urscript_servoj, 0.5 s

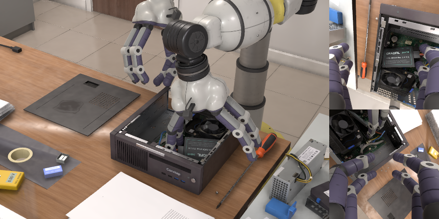R joints 79 7 -72 78 54 -78 91, 894 108 180, 48 24 -85, 82 -46 34, 50, tips 30 -38 235, 29 38 235, -29 38 235, -29 -37 234. L joints 85 6 -81 21 -110 100 -59, 942 368 76, -15 23 -96, 27 -93 -26, 202, tips 30 115 235, 29 -115 234, -29 -116 235, -29 116 235. Torso joints 590. Camera 1924 924 930, -67 -50 -55, -61 79 2
servoj([1.3729, 0.1237, -1.2630, 1.3590, 0.9490, -1.3676, 1.5959]) # right
rq_move(192) # right
set_thumb([0.030, -0.038, 0.235]) # right
set_index([0.029, 0.038, 0.235]) # right
set_middle([-0.029, 0.038, 0.235]) # right
set_ring([-0.029, -0.037, 0.234]) # right
servoj([1.4842, 0.1099, -1.4139, 0.3727, -1.9274, 1.7494, -1.0376]) # left
rq_move(0) # left
set_thumb([0.030, 0.115, 0.235]) # left
set_index([0.029, -0.115, 0.234]) # left
set_middle([-0.029, -0.116, 0.235]) # left
set_ring([-0.029, 0.116, 0.235]) # left
set_torso([0.590])

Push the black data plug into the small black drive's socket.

servoj([1.3816, 0.1767, -1.3082, 1.4730, 0.9483, -1.3261, 1.3514]) # right
set_thumb([0.030, -0.038, 0.234]) # right
set_index([0.029, 0.038, 0.234]) # right
servoj([1.4840, 0.1089, -1.4144, 0.3707, -1.9275, 1.7494, -1.0401]) # left
rq_move(1) # left
set_index([0.029, -0.115, 0.235]) # left
set_ring([-0.029, 0.115, 0.235]) # left
